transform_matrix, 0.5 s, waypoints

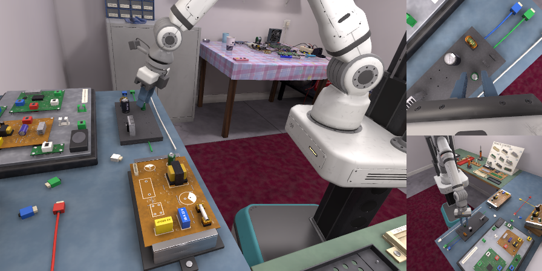R 667 -73 46, 33 -15 -93, -41 -91 0, 27. Camera 566 654 358, -12 -85 -51, -99 8 9
matrix: 0.851 -0.406 0.333 0.667 -0.378 -0.914 -0.149 -0.073 0.365 0.001 -0.931 0.046; gripper: 0.027

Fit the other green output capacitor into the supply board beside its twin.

matrix: 0.851 -0.405 0.334 0.667 -0.377 -0.914 -0.149 -0.073 0.366 0.001 -0.931 0.036; gripper: 0.000
